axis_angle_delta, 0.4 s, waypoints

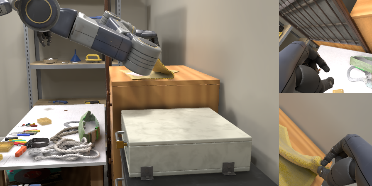R 598 -217 1150, 45 -21 -87, 81 -32 49, 0, tips 18 40 123, 16 56 124, 6 45 62, -10 43 56, -22 42 51. L 511 390 1186, 14 1 -99, -99 -9 -14, 4, tips 15 -33 124, 16 -60 125, 6 -43 75, -10 -40 66, -21 -39 60. Camera -420 -944 1236, 77 61 -19, 62 -79 0

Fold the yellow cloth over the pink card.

right position: -3.6 2.3 -3.7; rotation: -0.44 -0.41 0.80 10.9; thumb: -0.1 1.6 -0.6; index: 0.3 -1.8 -0.8; middle: 0.0 0.0 0.0; ring: 0.0 0.0 0.0; little: 0.0 0.0 0.0
left position: 0.0 0.0 0.0; thumb: 0.0 0.0 0.0; index: 0.0 -0.1 0.0; middle: 0.0 0.0 -0.1; ring: 0.0 0.0 0.0; little: -0.1 0.0 0.0
